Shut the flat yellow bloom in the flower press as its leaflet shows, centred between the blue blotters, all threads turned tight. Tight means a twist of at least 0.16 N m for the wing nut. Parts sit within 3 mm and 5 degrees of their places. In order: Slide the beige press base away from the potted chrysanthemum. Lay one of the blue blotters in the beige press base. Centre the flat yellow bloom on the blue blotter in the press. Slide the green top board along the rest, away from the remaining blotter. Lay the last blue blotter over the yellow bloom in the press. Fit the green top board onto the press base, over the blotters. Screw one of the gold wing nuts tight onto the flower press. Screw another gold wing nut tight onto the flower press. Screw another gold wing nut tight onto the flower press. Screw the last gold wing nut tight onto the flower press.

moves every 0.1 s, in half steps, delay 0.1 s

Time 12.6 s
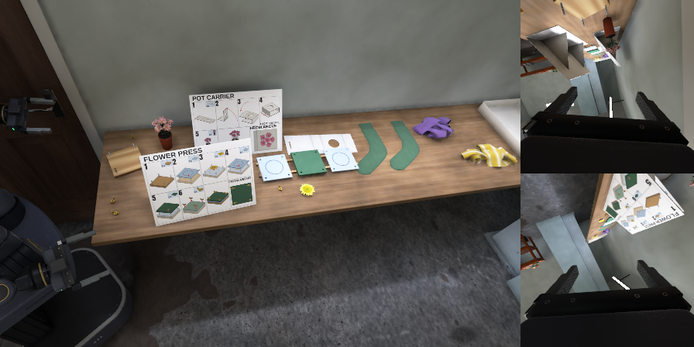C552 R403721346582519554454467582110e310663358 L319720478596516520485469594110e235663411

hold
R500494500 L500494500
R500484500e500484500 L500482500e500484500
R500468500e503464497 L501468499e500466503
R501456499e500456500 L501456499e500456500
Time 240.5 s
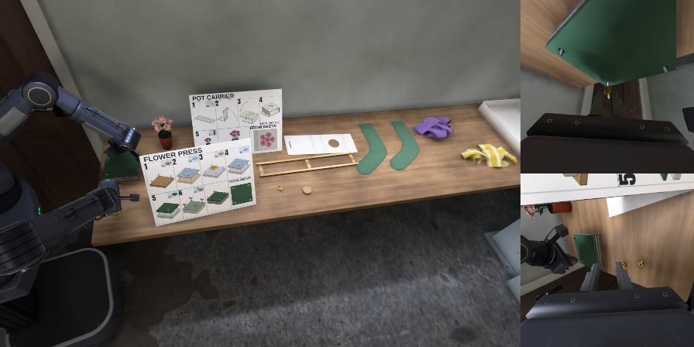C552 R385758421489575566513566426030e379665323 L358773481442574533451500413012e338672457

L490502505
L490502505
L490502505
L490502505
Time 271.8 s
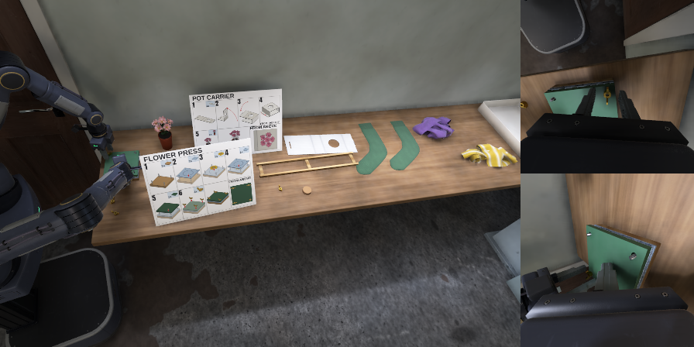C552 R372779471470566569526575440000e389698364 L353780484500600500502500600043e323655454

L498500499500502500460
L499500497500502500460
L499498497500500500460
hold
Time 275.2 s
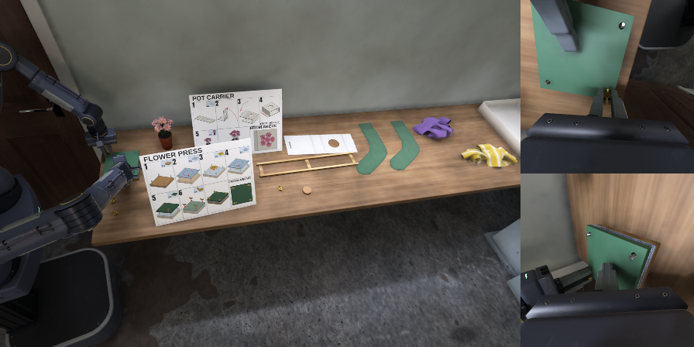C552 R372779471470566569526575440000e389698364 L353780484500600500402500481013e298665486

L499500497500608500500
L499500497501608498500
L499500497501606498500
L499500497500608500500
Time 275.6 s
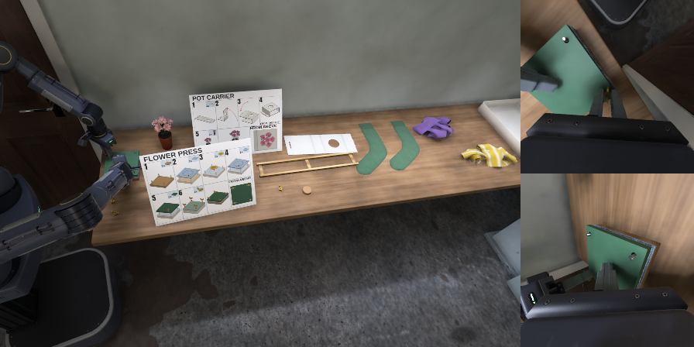C552 R372779471470566569526575440000e389698364 L353780484500600500419500559013e295668491

L499500497500606500500
L499500497500600500530
L499500497500562500500
hold
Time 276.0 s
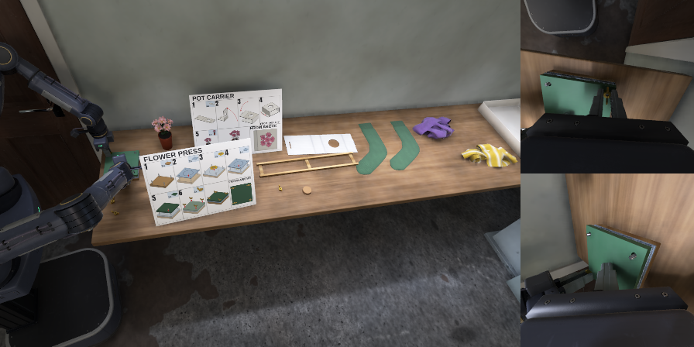C552 R372779471470566569526575440000e389698364 L353780484500600500480500598013e292672494

hold
L500498500500500500500
hold
L499498497500492500500e499506504
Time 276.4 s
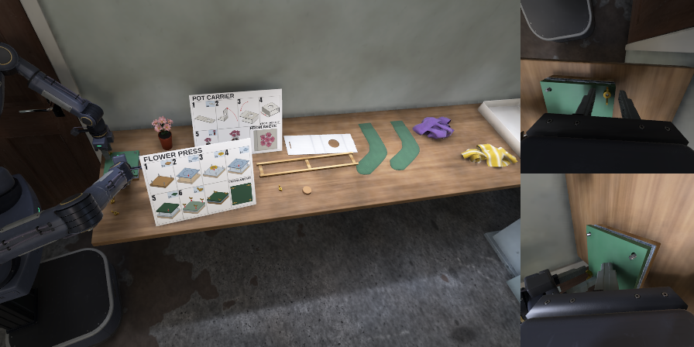C552 R372779471470566569526575440000e389698364 L353780484500600500485500599043e292673494

L499498497500456500500
L499498497500418500500
L501496498500402500500
L499498497500396500500
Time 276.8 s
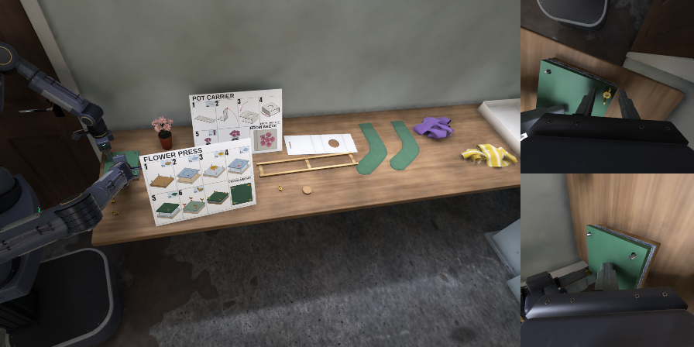C552 R372779471470566569526575440000e389698364 L353780484500600499445500584043e293672493

L499498497500398500500
L499498497500396500500
L499498497500396500500e514488486
L499498497502396501500
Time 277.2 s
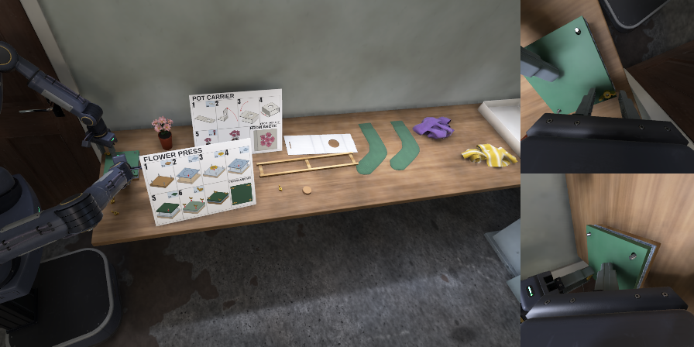C552 R372779471470566569526575440000e389698364 L353780484500600499402501520043e296667489

L499498497500398500500
L499498497500396500500
L499498497499396502500
L499498497499398502500
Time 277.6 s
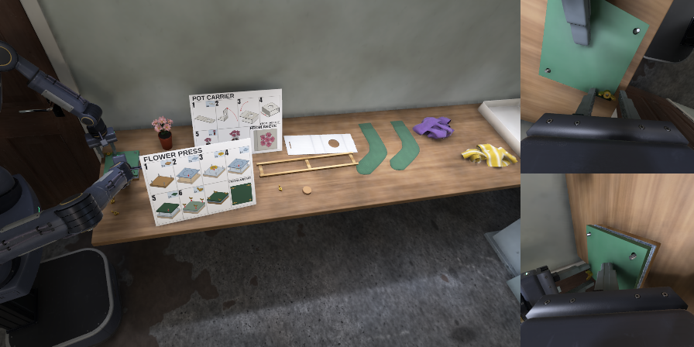C552 R372779471470566569526575440000e389698364 L353780484500600500416500445043e299664485

L500498500500398500500
L500498500500396500500
L499498497500396500500
L499498497500404500500e516492485
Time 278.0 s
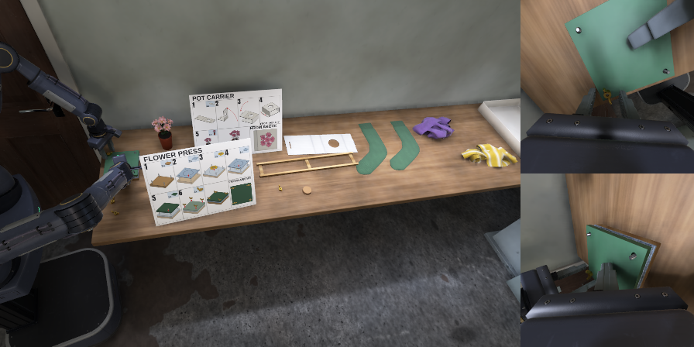C552 R372779471470566569526575440000e389698364 L353780484500600499479499402043e303660481

L499498497500440500500
hold
L499500497500498500500
L499500497500500500460
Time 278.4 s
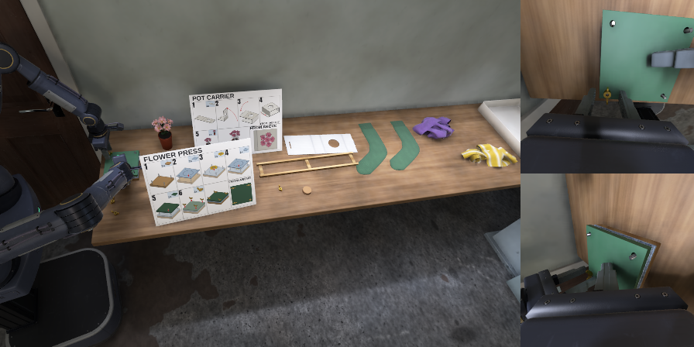C552 R372779471470566569526575440000e389698364 L353780484501600499516499401043e305659478

L499498497500500500460
L499498497500500500460
hold
L499498497500500500460
hold
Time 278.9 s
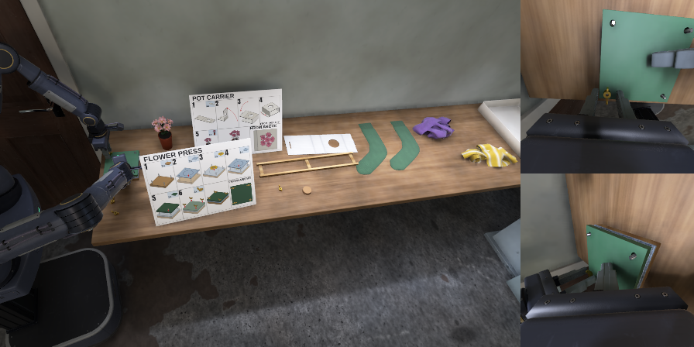C552 R372779471470566569526575440000e389698364 L353780484500600499516499401026e305659478

hold
hold
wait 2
L501498498502532501500
L501498498502562501500
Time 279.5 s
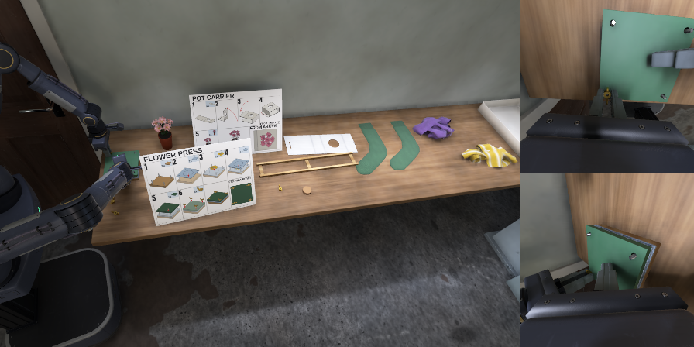C552 R372779471470566569526575440000e389698364 L353780484500600499513499401013e305659478

L499498497500570500500
L498498499498568499500
L498498499500556500500
L498498499501542498500
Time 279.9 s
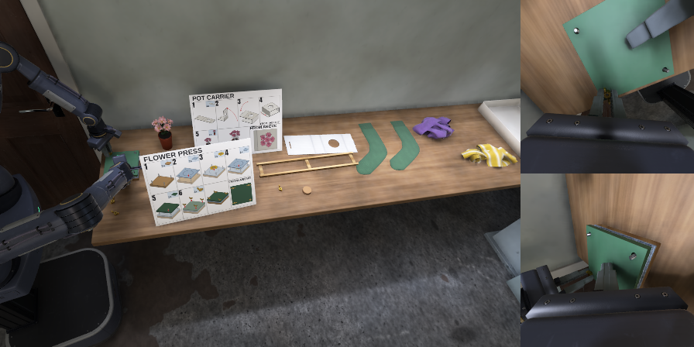C552 R372779471470566569526575440000e389698364 L353780484500600499463499407012e303661481

L499498497500528500500
L499498497500518500500
L499498497500514500500
L499498497500514500500
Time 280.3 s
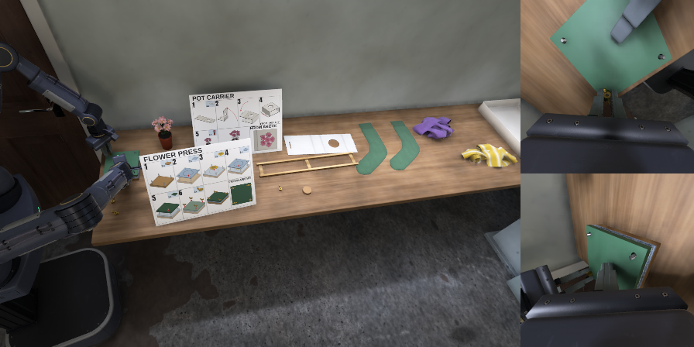C552 R372779471470566569526575440000e389698364 L353780484500600499447499415012e302662482

L499498497500514500500
L499498497500514500500
L499498497500514500500
R499498497500500500500 L499498497500498500500
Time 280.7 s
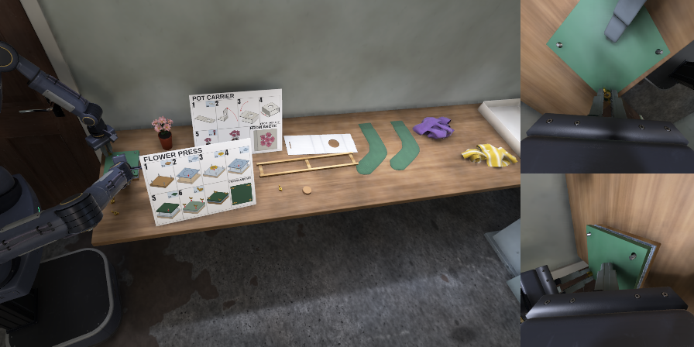C552 R372779471470566569526575440000e389698364 L353780484500600499440499420012e301662483

hold
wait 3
L499498497500500500531
hold
hold
